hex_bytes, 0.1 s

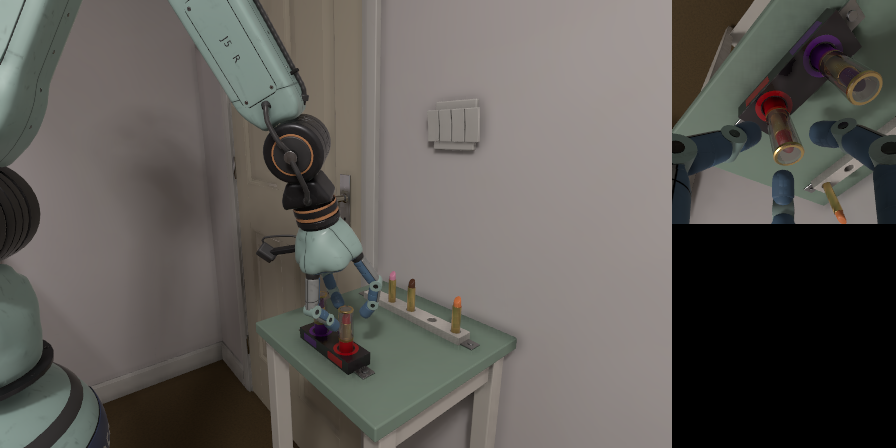R 10 259 512, 22 96 17, 61 -27 74, 42, tips 0 -28 146, 25 16 146, -26 14 146. Camera 344, 0 24 97, 100 1 0

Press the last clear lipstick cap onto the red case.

81280A70F7B47C77F48D6800800800800800800800800800
